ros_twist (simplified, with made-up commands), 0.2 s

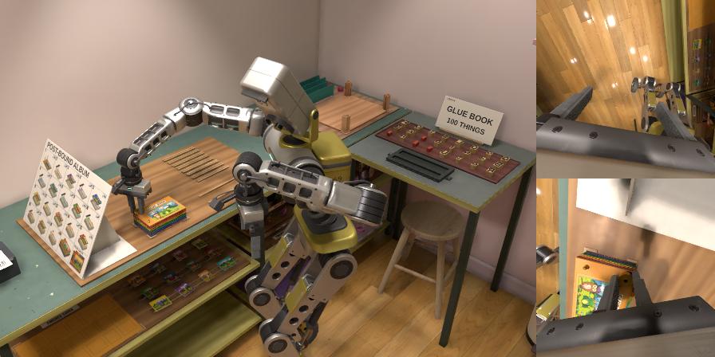R 557 -188 78, 0 0 -100, 85 -52 0, 23. L 272 378 329, 0 0 -100, 0 -100 0, 110. Base. Camera 483 1423 1185, -20 -82 -54, -97 25 -1

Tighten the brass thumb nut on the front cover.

right_twist: {linear: {x: 0.000, y: 0.000, z: 0.000}, angular: {x: 0.04, y: 0.00, z: 1.03}}
right_gripper: {position: 0.038}
left_twist: {linear: {x: 0.000, y: 0.000, z: 0.000}, angular: {x: 0.00, y: 0.00, z: 0.00}}
left_gripper: {position: 0.110}
cmd_vel: {linear: {x: 0.000, y: 0.000}, angular: {z: 0.00}}
